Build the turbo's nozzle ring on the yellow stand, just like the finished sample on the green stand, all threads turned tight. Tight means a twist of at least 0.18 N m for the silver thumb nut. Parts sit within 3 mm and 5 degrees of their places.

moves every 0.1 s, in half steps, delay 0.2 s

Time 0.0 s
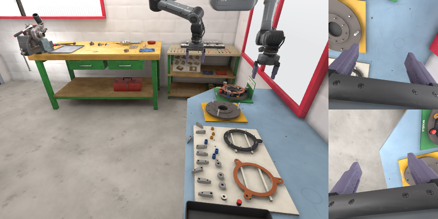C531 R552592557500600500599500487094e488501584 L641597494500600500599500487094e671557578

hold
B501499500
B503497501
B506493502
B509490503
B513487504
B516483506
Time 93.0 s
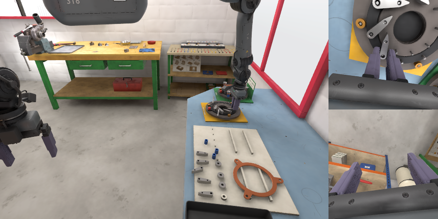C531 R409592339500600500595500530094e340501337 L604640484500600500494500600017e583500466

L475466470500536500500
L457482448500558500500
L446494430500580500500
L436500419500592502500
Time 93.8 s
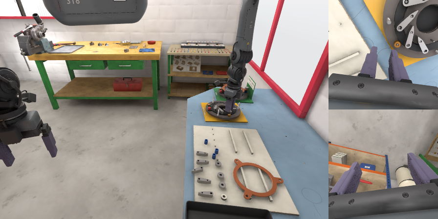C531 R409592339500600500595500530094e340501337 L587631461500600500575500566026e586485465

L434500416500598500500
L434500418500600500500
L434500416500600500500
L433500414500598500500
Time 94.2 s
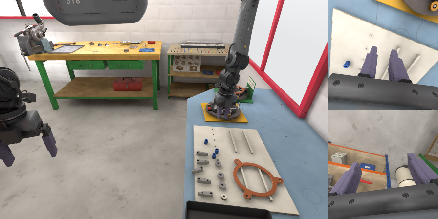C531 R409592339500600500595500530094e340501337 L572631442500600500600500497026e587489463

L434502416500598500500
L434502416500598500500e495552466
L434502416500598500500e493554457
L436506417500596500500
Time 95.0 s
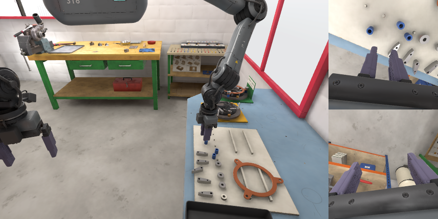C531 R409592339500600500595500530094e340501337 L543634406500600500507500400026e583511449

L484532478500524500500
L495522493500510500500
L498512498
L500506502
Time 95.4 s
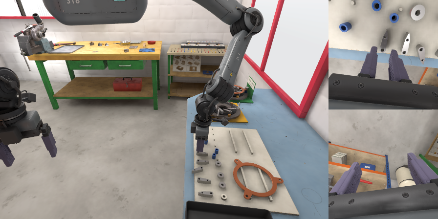C531 R409592339500600500595500530094e340501337 L537641399500600500479500402026e579521441

L500502500500500500500
L500500500
hold
hold
L500504502
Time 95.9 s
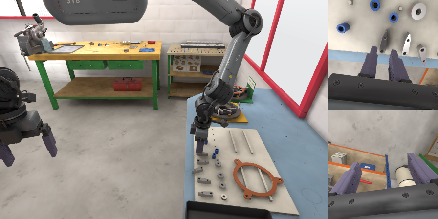C531 R409592339500600500595500530094e340501337 L537642399500600500479500402026e578522440

L500508502
L498514502
L498522502
L500524502
L502520500
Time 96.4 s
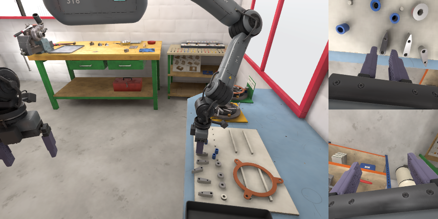C531 R409592339500600500595500530094e340501337 L537644399500600500479500402026e577523440

L500512498
L500506500
hold
hold
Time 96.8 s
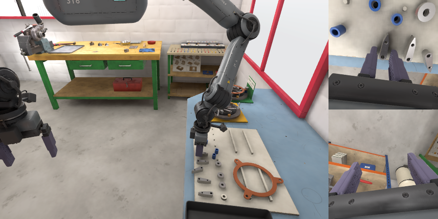C531 R409592339500600500595500530094e340501337 L537649399500600500479500402026e576525439

L500500500500500500474
hold
hold
hold
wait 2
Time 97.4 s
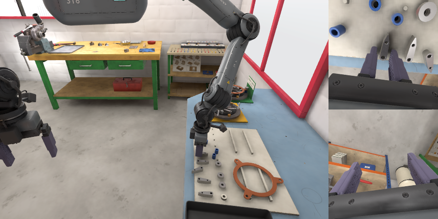C531 R409592339500600500595500530094e340501337 L537649399500600500479500402026e576525439

hold
hold
L500494500
L500484500
L502464502500502500500
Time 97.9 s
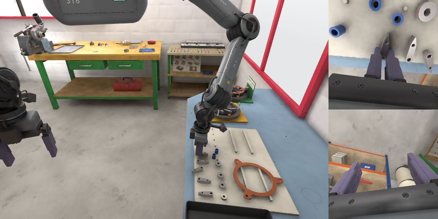C531 R409592339500600500595500530094e340501337 L537649400500600500479500402013e576525439

L507446505500506500500
L520434523500516500500
L532434546500528500500
L550450571500544500500
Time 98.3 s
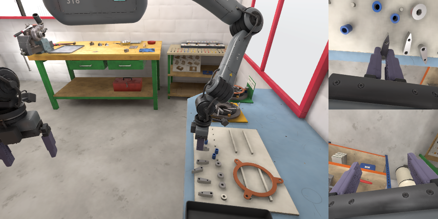C531 R409592339500600500595500530094e340501337 L538640400500600500475500403013e579521441

L563470589500556500500
L571486600500564500500
L576496603500568500500
L578500605500570500500
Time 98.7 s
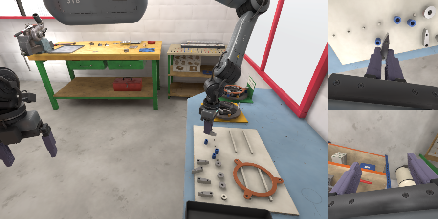C531 R409592339500600500595500530094e340501337 L550630417500600500442500418013e585504452

L578500605500570500500
L576498605500570500500
L576498605500570500500
L578500605500568500500
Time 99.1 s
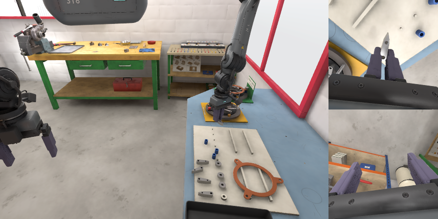C531 R409592339500600500595500530094e340501337 L567630440500600500409500459013e587491461

L578500603500568500500
L576500603500570500500
L576500605500570500500
L574500604500568498500
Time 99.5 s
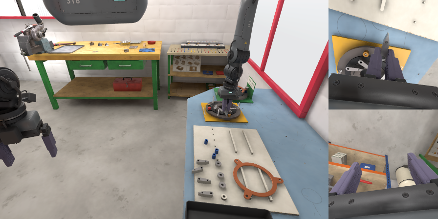C531 R409592339500600500595500530094e340501337 L585630463500600500401500510013e587484465

L571500598500564498500
L560502583500556500500
L549504567500544500500
L533512543500530500500
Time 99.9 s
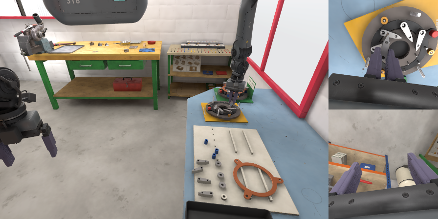C531 R409592339500600500595500530094e340501337 L601630486500600500418500557013e586487466

L519522527500518500500
L508526513500508498500
L503524504
L502518500502500500500
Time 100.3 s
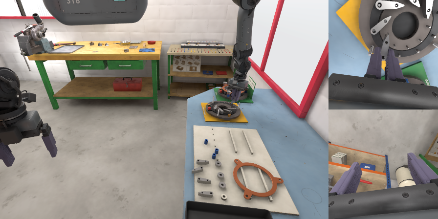C531 R409592339500600500595500530094e340501337 L607633494500600499431500573013e584495467

L500512500e499516492
hold
L500502498
hold
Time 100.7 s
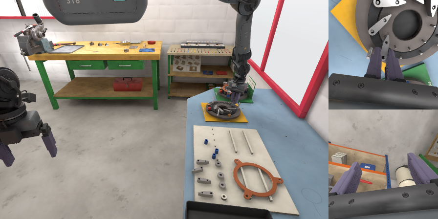C531 R409592339500600500595500530094e340501337 L607637495500600500432500573013e583500466

L500500500
hold
L500502500
L500506502500498500500
L500514502
L502518500500498500500
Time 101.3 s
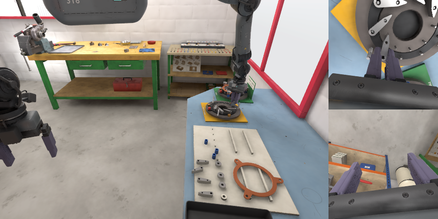C531 R409592339500600500595500530094e340501337 L607637495500600500432500573013e583501466

L500520500
L500518502
L500512502
hold
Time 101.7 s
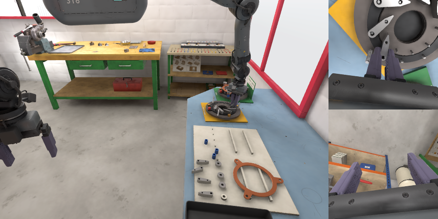C531 R409592339500600500595500530094e340501337 L608641495500600500431500572013e581505466

L500502500
hold
hold
L500502500500500500510
L500502502500500500504
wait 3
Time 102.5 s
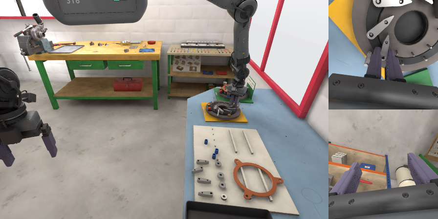C531 R409592339500600500595500530094e340501337 L607642495500600500431500572013e581507466

L502502498
hold
hold
hold
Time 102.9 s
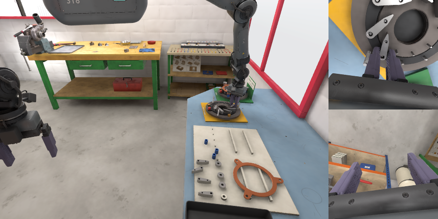C531 R409592339500600500595500530094e340501337 L608643495500600500431500572017e580507466

L500492500
L500484500
L500466500500498500500
L497452494500496500509
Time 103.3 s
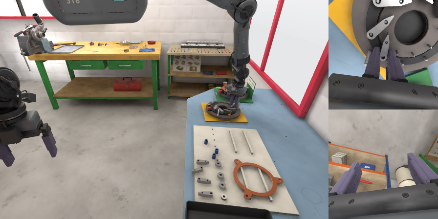C531 R409592339500600500595500530094e340501337 L607642495500600500431500572017e581507466

L489454480500488500500
L473466460500476500500
L455484432500460500500
L441496412500448500500
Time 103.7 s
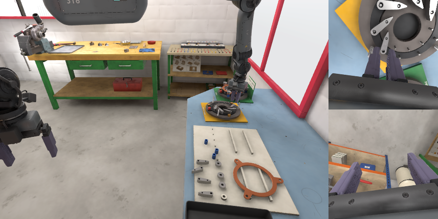C531 R409592339500600500595500530094e340501337 L607633493500600500427500569017e584495466

L433500397498440500500
L430500394498436500500
L430500392500434502500
L429500390500434502500
